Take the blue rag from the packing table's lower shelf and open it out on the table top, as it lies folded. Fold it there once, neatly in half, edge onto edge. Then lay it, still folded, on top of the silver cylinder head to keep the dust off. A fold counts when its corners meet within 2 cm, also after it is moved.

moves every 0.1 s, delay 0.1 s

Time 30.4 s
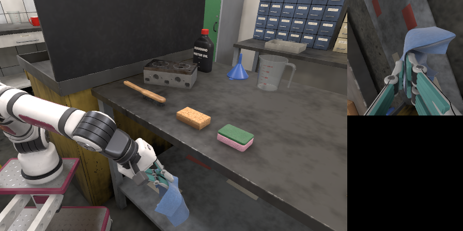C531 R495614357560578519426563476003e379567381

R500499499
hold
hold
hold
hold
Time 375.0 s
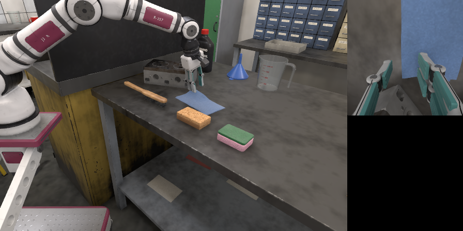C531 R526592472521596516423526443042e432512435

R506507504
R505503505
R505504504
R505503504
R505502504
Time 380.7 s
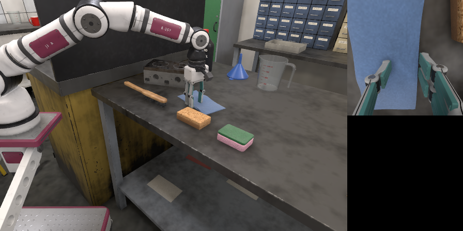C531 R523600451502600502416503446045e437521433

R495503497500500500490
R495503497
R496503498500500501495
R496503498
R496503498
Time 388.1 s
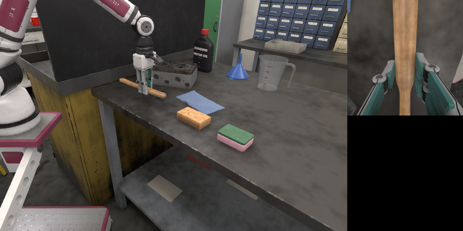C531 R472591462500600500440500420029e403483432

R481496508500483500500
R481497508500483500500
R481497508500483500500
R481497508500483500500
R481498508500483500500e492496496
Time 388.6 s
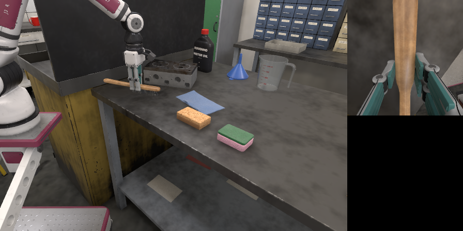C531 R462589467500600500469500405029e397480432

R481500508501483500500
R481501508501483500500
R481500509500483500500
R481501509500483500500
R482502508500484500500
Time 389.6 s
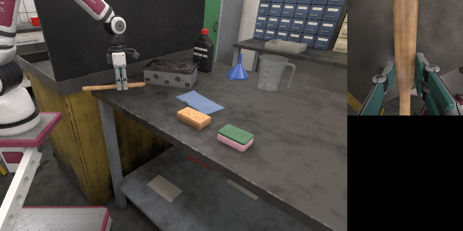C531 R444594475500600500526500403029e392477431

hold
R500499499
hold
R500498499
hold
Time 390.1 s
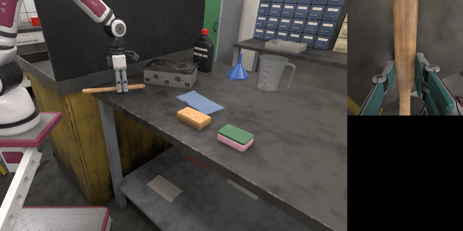C531 R444596475500600501528501404029e393478431

hold
R499499499499500500500
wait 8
R500499499
hold
hold
R500500498500499500510
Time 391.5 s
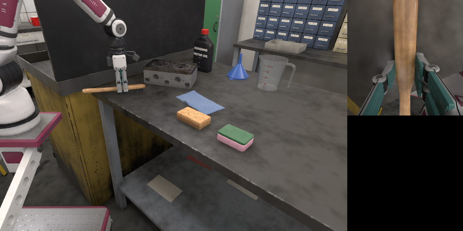C531 R444596475500600500528500404029e393478432

R500500498500499500515
hold
hold
hold
R499498499500500500510
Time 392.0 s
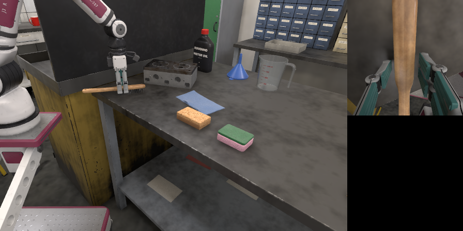C531 R444596475500600500529500404044e394478432

R499496499
R500493500500500500503
R500484500
R501475499500501500500
R507466497500504500500
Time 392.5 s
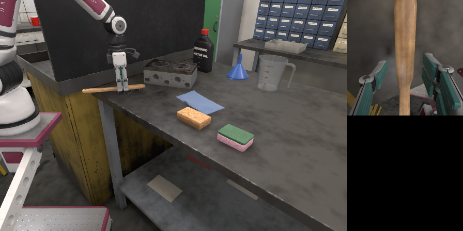C531 R444592475500600500528500404056e392477431

R516463495500507500500
R526475493500511500500
R534490491500515500497
R537498490500517500500
R537499490500517500496
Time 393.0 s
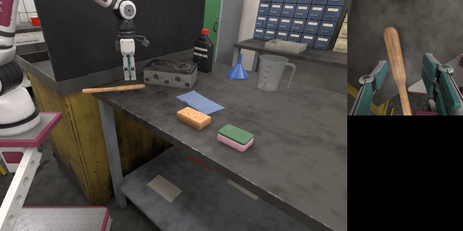C531 R457580472500600500509500400054e391477430

R537499491500517500500
R537499490500517500500
R537499491500517499500
R536499491500516499500
R536499491500516499500
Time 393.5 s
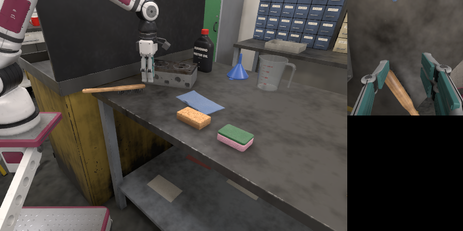C531 R478580468499600500476500403052e405484431

R536499491500517499497
R537500491500517500500
R536500490500516500496
R537502490500516499500
R539504490500517499500
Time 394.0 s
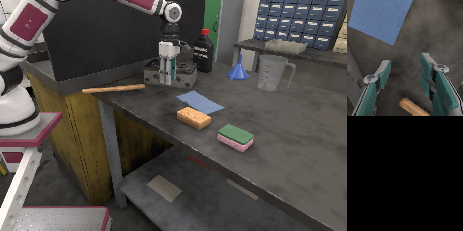C531 R498580463499600500448499415047e418495433

R541510489500517499500
R542515489500516499496
R541518489500515499500
R539518490500513499500
R531520492500510499500
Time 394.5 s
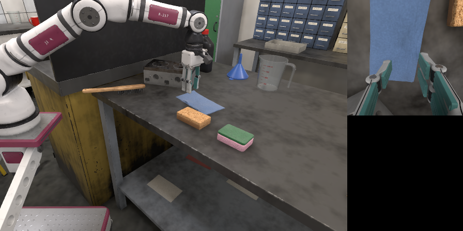C531 R521588458499600500424499435043e435517437

R520523494500507499500
R510519496500504499500
R504512499
R500505500
R499501500
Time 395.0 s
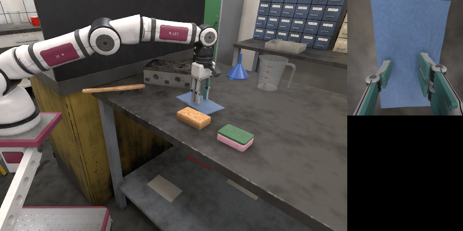C531 R529599456500600500419500442043e443536440

hold
hold
R499498499
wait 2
R499500499500501500500
R498502498
R498502499
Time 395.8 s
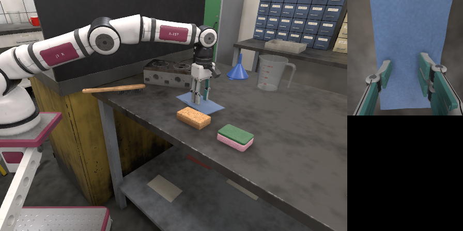C531 R529599456500600500418500442043e443536440

R499503499501500500500
R499502499501500500497
R498502500
R497502501500498500500
R494502504500496500500
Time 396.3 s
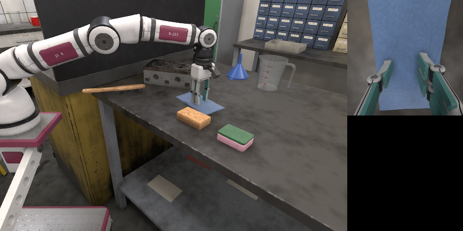C531 R529599456500600500418500443040e443535439

R491502506501495500500
R488501507501494500500
R487501507501494500500
R485501509501494500500
R484501509501494500500
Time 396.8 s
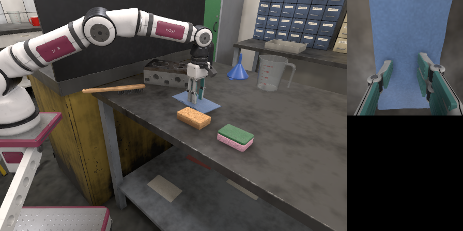C531 R525600459500600500424500435040e440527439

R484501509501494500500
R483501509501495500500
R482501509500496500500
R482501508500497500500
R482501507501498500503
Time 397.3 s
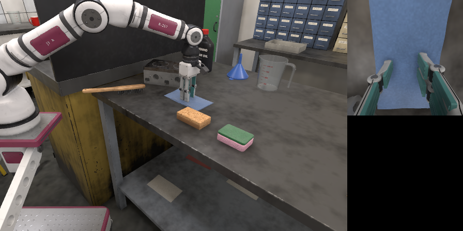C531 R516600464500600499431500428040e435517439

R483501505501499500503
R483501503
R482501500501500500497
R482501498
R482501496500501501500
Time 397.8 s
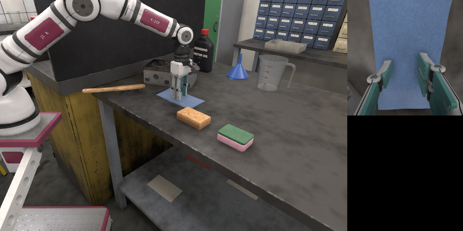C531 R508600466500600500432500426040e430509438

R484501494
R485501493
R487501492501501500500
R489501493501501500503
R492501494
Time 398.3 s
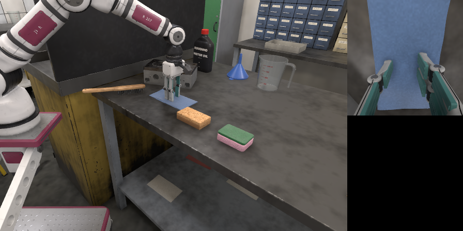C531 R500600463500600500431500427040e425503436

R494501496
R496501497
hold
hold
hold
R497501497500501500500
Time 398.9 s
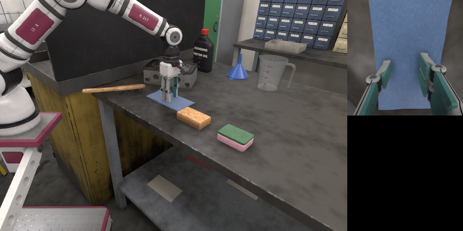C531 R498600462500600500431500427043e424501435

R495501496
R493501494500501500500
R490501492
R488501491
R485501489
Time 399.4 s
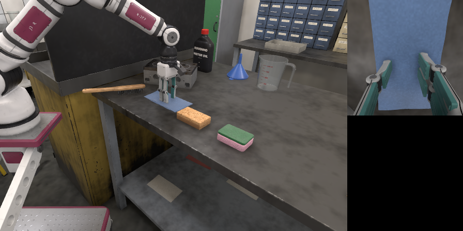C531 R495600460500600499430499428043e422499434

R484501488500501500500
R483501488
R482501487
R482501486
R482501486
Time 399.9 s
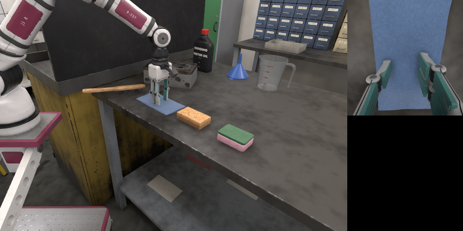C531 R487600454500600499430499429043e416493432

R482501487
R482501486
R481501486
R482501486
R483501487
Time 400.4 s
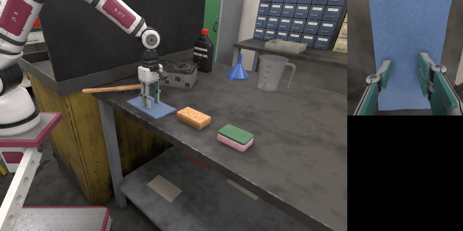C531 R478600447500600499430499429043e410488428

R484501488
R485501489
R487501490
R489501492
R492501494
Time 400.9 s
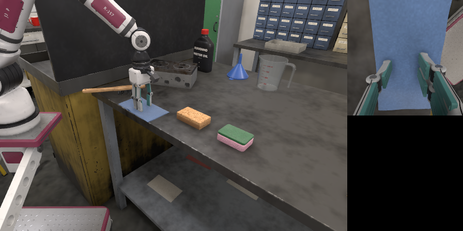C531 R471600442500600499430499429043e404484426

R493501495
hold
hold
hold
R498501498
R497501496501499500500
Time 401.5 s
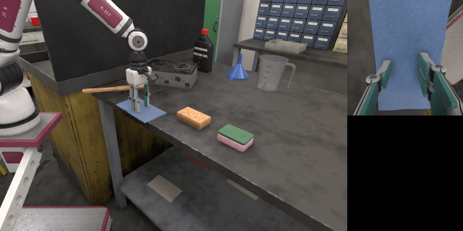C531 R469600441500600499430499429043e403483425

R495501495501498500500
R495501495500498500500
R495501496500498500500
hold
R498501498
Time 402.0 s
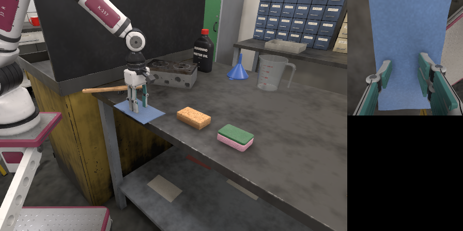C531 R467600439500600499432499427043e402483424

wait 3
R499493498
R498485498
R498480498
R499480498500504500500
R499487498500521501500
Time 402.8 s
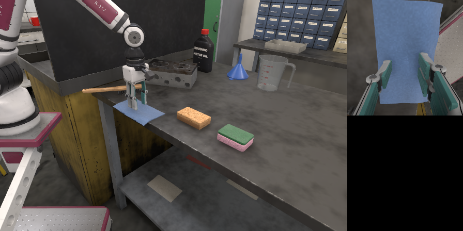C531 R467595438500600499432499427043e398481424

R499494499500540500500
R499498499500549500500
R499499500500550500500
R500499499500551501500
R499499499500550500500
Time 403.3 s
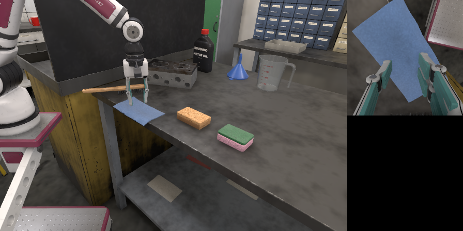C531 R467592438499600500401499488043e396479429

R499499499500550500500
R499498500500550500500
R500498499500550500500
R500499499500551500500e500500507
R499499499500551501500
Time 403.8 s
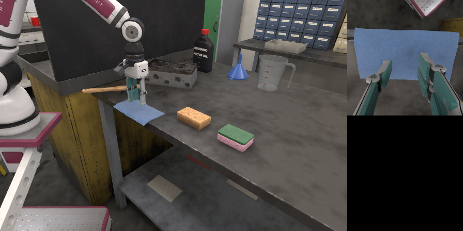C531 R467592438499600501433499574043e396479435

R499498499501548500500
R497498498502532499500
R495498495505516498500
R493498493508511496500
R491497491509512495500
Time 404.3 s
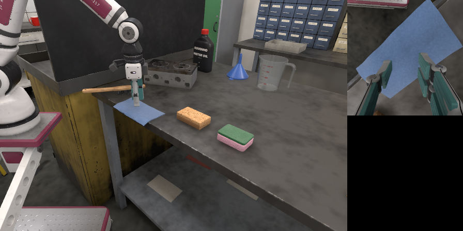C531 R466592437501600505496495600043e394479436

R490497491510513495500
R491498491510513495500
R491498491510513495500
R490498491510513495500
R490498490510513495500
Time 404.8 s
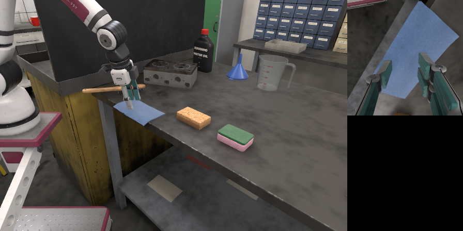C531 R461591433514597521519476595043e387475429

R490498491511512495500
R491498492511512495500
R491500492512512495500
R492502493512510494500
R493502493513510494500
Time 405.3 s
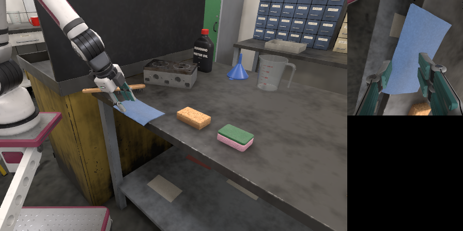C531 R456591429529589536537455581043e381473423

R494503494514509494500
R495504495514508493500
R496505496514507492500
R496506497514505492500
R497507497515504492500
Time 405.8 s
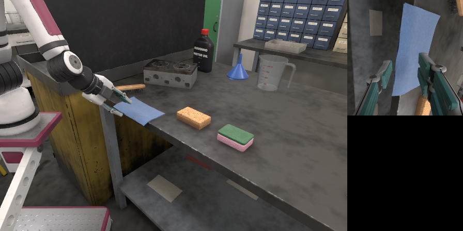C531 R453594426547572550541431560043e384475415

R498507497515504492500
R498507498514504492500e523519471
R498506498512503493500e520519472
R498504498509502494500
R499502499507502496500
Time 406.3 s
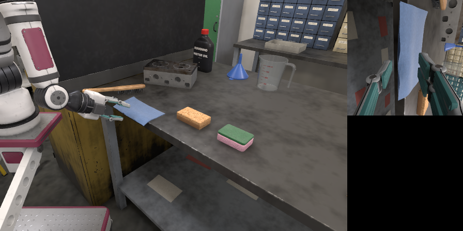C531 R452598424560550562534413537043e396484402

R499501500504501498500
hold
hold
R503500502
R506501506499500500500
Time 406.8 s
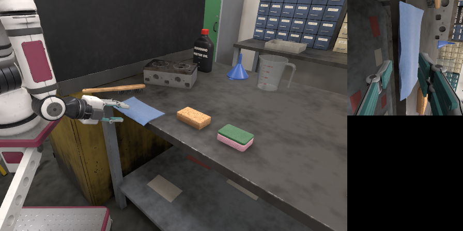C531 R452599424563543564531410530043e400487397

R508503508
R508505509
R508505508
R506503505
R502500502
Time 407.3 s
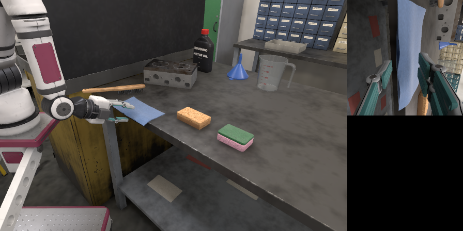C531 R456602429563544564531410531043e404489399

R500499501
hold
R500499500500500499491
hold
hold
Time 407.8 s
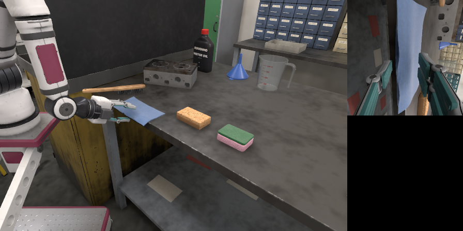C531 R457603429563544564530410531042e404490399

hold
R500499500500500500490
hold
hold
R499498499
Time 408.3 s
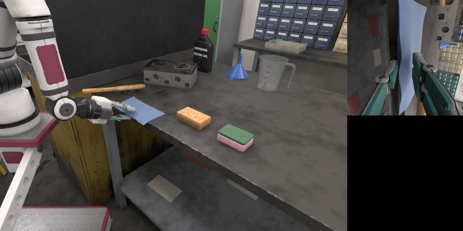C531 R457603430563544564530410531024e405490399

R499498499500500500490
hold
R500499500
hold
hold
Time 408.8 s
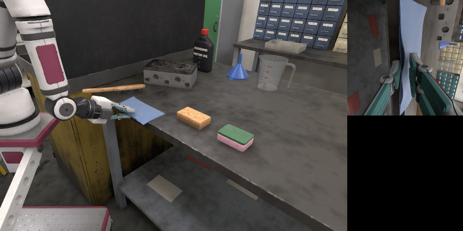C531 R457603430563544564530410532014e405490399

R499499499500500500486
hold
hold
R500502500
hold
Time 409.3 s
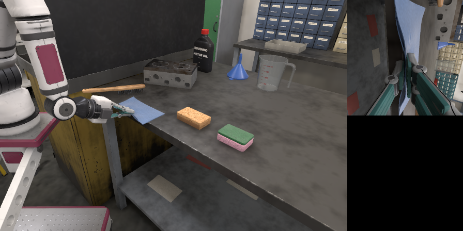C531 R457602430564543564529410531003e404490399

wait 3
R498500499500500502500
R498498498499500503500
R498494498499500503500
R499489499499500502500
R501484501499500502500
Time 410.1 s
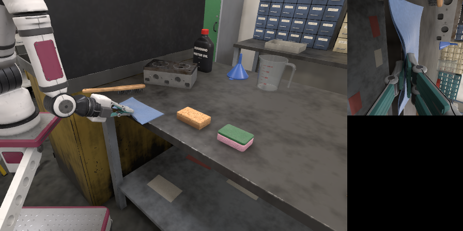C531 R457600429562545564532411532003e403488401

R503482502498500502500
R505479504497500502500
R506476506497500503500
R508475507497500503500
R509476508497500502500
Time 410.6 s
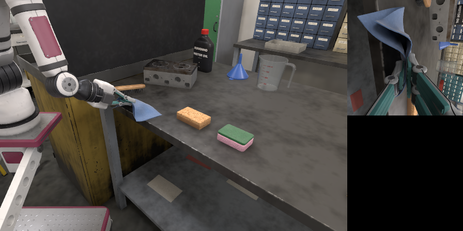C531 R459590432560551562536414536003e392480409

R510477509498500502500
R510478510498500502500
R510478510497500503500
R510478509497500503500
R510478509497500502500
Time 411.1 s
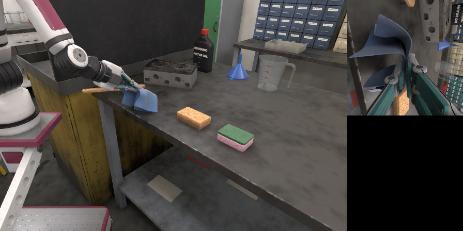C531 R465578437557557559540418540003e381474418

R510478509498500502500
R510479509498500502500
R509481508498500502500
R507485507498500502500
R505488504
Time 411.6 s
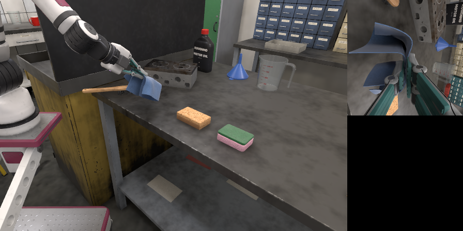C531 R470568443555562556544422544003e374471423

R502493502
R501497500500500500500
R500498499
hold
hold
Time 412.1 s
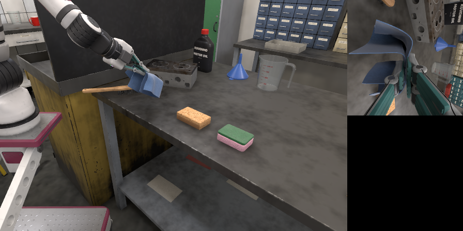C531 R471566444554563556544422545003e373471424

hold
hold
hold
hold
hold
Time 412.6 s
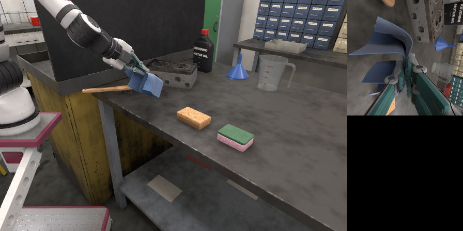C531 R471566444554563556544422545003e373471424

hold
hold
hold
hold
hold
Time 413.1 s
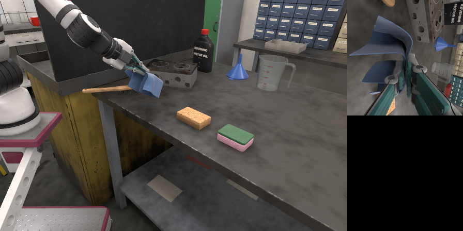C531 R471566444554563556544422545003e373471424

hold
hold
hold
R500498500498500503500
R500498501495500505500
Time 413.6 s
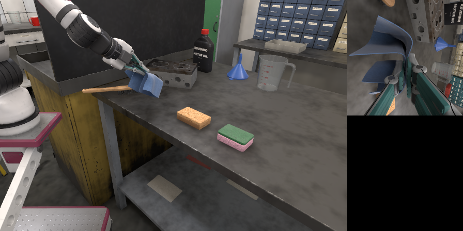C531 R471566444554563556545423545003e373471424

R501497501492500507500
R502495502490500509500
R502494502490500510500
R502494502490500511500
R502495501490500511500
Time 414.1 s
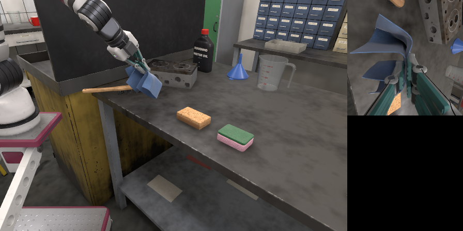C531 R472564445542579544556439556003e371470426

R502495502489500510500
R502496502489500510500
R502496501489500510500
R502495501490500511500
R501495502490500511500e516504503
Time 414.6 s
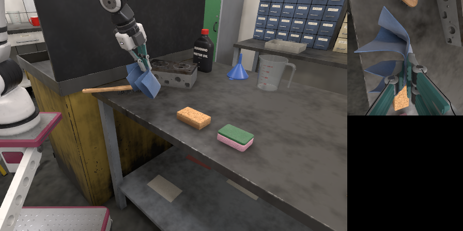C531 R473562446525593526565464566003e376472429

R501496502489500510500
R502495501489500510500
R501495501490500510500
R501495501491500509500
R501496501492500507500
